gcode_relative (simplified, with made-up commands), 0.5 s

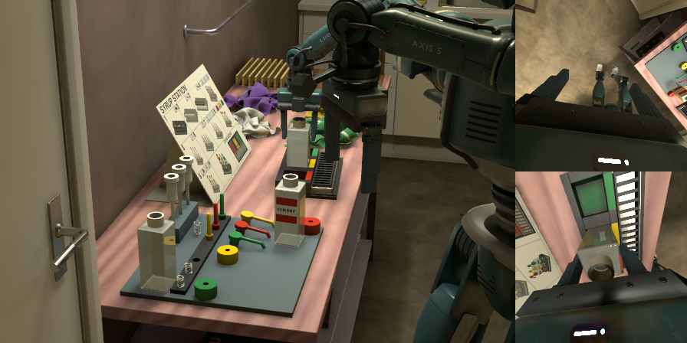R 133 -736 124, 0 1 -100, -89 46 0, 65. L 436 202 438, 0 0 -100, 0 -100 0, 110. Base. Camera 909 1178 884, -30 -87 -39, -95 33 0

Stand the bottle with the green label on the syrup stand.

T1 G91 G1 X-0.3 Y0.4 Z20.8 A-0.2 B-0.2 C0.0 S65.3
